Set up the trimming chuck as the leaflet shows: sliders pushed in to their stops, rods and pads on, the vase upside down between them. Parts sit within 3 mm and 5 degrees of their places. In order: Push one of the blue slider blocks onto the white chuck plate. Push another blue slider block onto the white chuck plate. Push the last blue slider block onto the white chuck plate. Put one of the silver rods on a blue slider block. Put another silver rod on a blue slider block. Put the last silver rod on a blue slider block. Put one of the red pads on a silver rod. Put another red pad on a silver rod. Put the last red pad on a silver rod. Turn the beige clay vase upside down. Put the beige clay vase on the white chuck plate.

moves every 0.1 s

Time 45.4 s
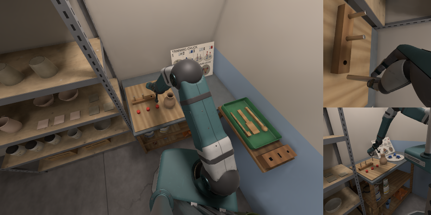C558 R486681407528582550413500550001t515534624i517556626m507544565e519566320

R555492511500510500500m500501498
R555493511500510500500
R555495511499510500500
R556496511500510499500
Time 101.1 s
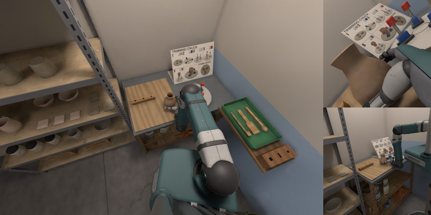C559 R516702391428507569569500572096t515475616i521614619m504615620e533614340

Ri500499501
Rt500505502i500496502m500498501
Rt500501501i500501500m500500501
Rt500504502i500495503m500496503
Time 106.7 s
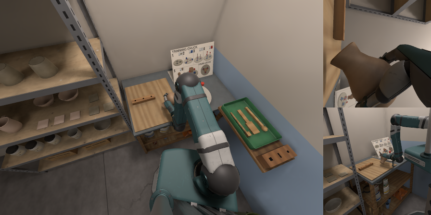C559 R516688384525534591424449540092t516488623i521596627m505595626e525592335

R500499496506499481500
R500500496506500481500
R501500495506500481500
R501500495506500481500
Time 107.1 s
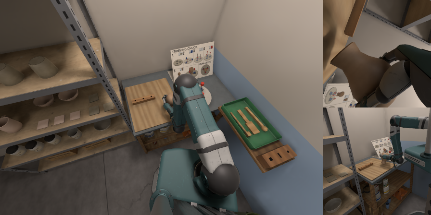C559 R516687383532518593412469536092t516488623i522597627m505595625e523594335

R501501495506500480500
R500504496506500481500
R500505497506500481500t496522503
R501505498506500483500
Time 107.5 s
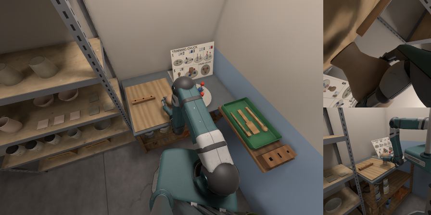C559 R516688381534501594406491534093t516488623i522597627m505595625e522598336

R501505499505500486500
R501504499503500491500
R500502500501500496500
hold
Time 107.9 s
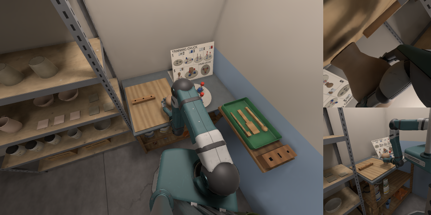C559 R517690381534493594406500534093t516489623i522597627m505595625e522601336

hold
hold
R500503499
R499508499500500499500
R499509499
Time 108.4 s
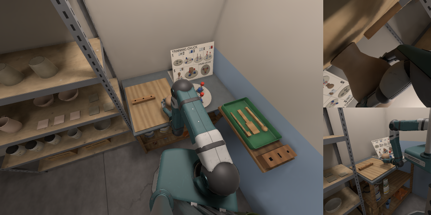C559 R516692381534493594406501534093t516489623i522597627m505595625e521603336

R500507500
R500503500
hold
R500500499500500500500
hold
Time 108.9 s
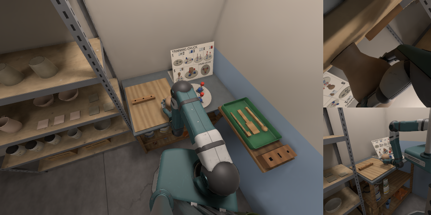C559 R516693381534493594406500534093t515489623i521597627m505596625e521605336

Rt498516503i500489502m500490500
Rt499505501i500496501m500497500
R500499500t500499500i500501500m500501500
R500498500t500497500i500502500m500503500
R500497500t500496499i500503499m500505500
R501496499495500502500t499492496i500515493m500517496
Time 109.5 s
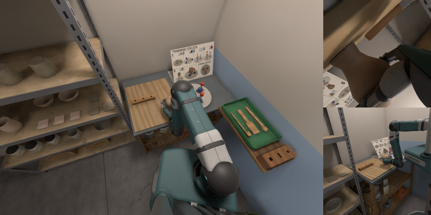C559 R516693381534493594406501534096t516482621i522600626m505599626e521604336

R502495498490500504500t499493495i499519490m500515496
R502494498486501506500t499496497i499519489
R501494500483501506500t501501500i500503497
R500493501481502507500t500504502i500496502
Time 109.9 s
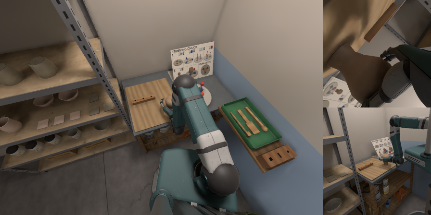C559 R517691380534512593406500535096t515477618i521618617m505613622e522593335

R500493501481503507500m499500500
R501493501482504508500
R500493501482504508500
R500494501482505508500
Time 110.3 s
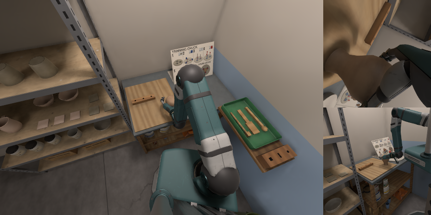C559 R517690380536540585408500539096t515480619i521613620m504614622e524577329

R500494501482506508500
R500494502483507508500
R500494502483507509500
R500495502484508509500
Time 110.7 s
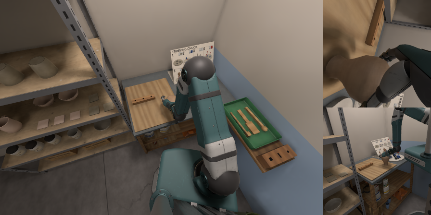C559 R517688381537563569412500547096t515480619i521613620m504614622e527565323

R500496502484509509500
R500497503485510509500
R500498503486511510500
R500498503487512510500
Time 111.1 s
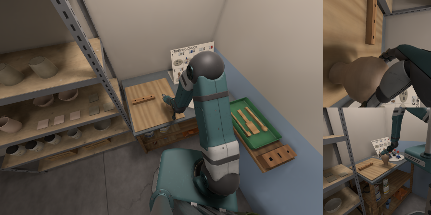C559 R517688381536580548420500560096t515480619i521613620m504614622e529558318

R500498503488512510500
R500498503489513510500
R501498503490514511500
R501499502491514511500
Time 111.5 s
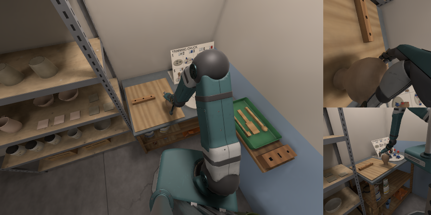C559 R517688381530591528432500574096t515480619i521613620m504614622e531556316

R501499502492514510500
R501499502493515510500
R502499502493515511500
R502499502494516511500
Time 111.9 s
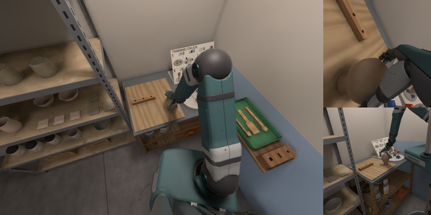C559 R517688381520597512450500587096t515480619i521613620m504614622e532555316

R502499502495516510500
R502499501496514509500
R502500501497512508500
hold
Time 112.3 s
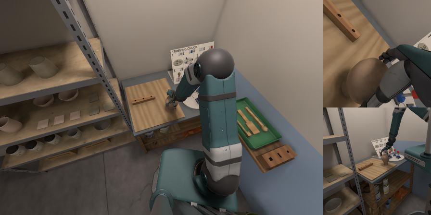C559 R517687382508600503469500595096t515480619i521613620m504614622e534555316

hold
R500500500500500500500
hold
Rt500505503i500496503m500494503
Rt500506503
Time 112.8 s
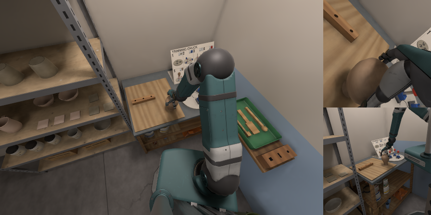C559 R517687382507600502470500596096t515482621i521612622m504611623e534555316

Rt500507504i500493504m500494503
Rt500507502i500492503m500495501
Rt500506502i500494502m500495501
Rt500501500m500494500
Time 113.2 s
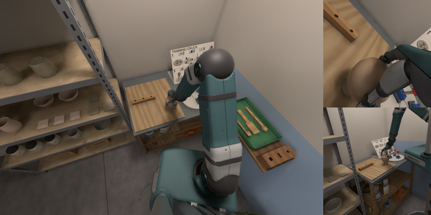C558 R517687382507600502470500596096t515489623i521603625m504604625e534555317

Ri500493500m500495500
Ri500494500m500495500
Rt500497499i500495500m500495500
Ri500502500m500495500
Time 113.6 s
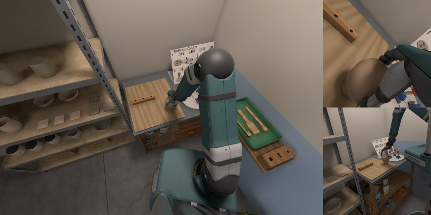C559 R517687382507600502470500596096t515487622i521597625m504598625e534555316

Rm500499500
Rt500518504i500492501m500497500
Rt501530504i500483501m500493500
Rt501536503i500478501m500489500
R500499500t501533502m500488500
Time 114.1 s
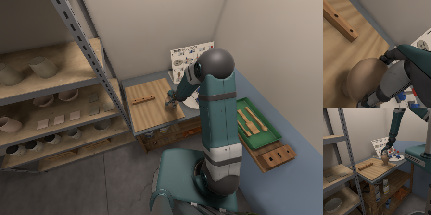C558 R517687382507600502470500596090t515492624i521597625m504598625e534555316

R500494500
R501486500i499478501
R507476504500502500500t501531502m501488500
R514468508500504500500
